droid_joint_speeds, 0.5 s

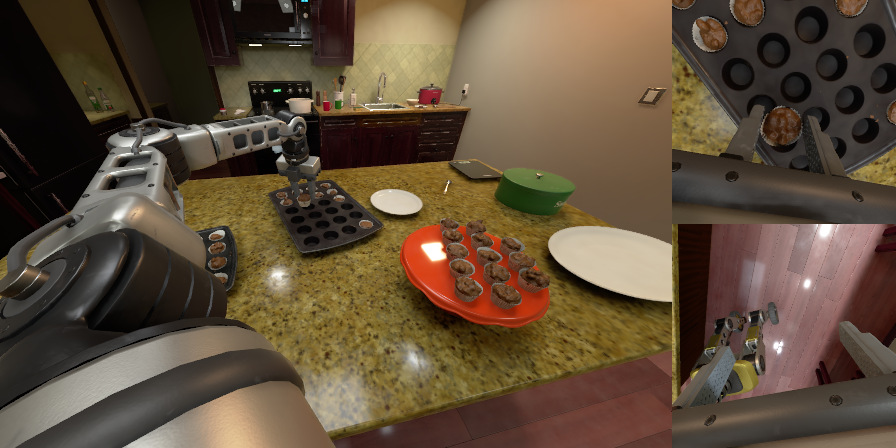R joints 10 136 15 98 140 -104 17, 299 -356 396, 0 0 -100, 0 -100 0, 110. L joints 114 83 -114 76 -92 79 24, 425 595 116, 18 11 -98, 52 -86 0, 42. Torso joints 464. Base. Head 49 35. Camera 97 67 440, 53 62 -58, 76 -65 0

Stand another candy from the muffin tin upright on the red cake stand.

[0.00, 0.00, 0.00, 0.01, 0.00, 0.00, 0.00, 0.00, 0.22, -0.11, -0.03, 0.72, -0.05, 0.24, 0.85, 0.63, 0.002, 0.000, 0.000, 0.000, 0.00, 0.00]
